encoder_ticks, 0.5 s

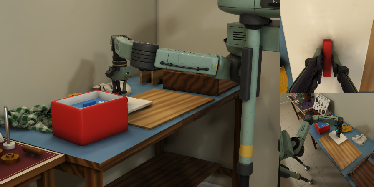R joints -58 100 92 92 -100 -88 48, 761 108 56, 0 0 -100, -99 -13 0, 18. Torso joints 608. Base. Camera -694 1450 596, 68 -69 -25, -71 -70 -2
1390,3190,3093,3099,907,1049,2598,18,608,0,0,2048

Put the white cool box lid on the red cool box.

1389,3220,3052,3084,876,1007,2605,12,608,0,0,2048
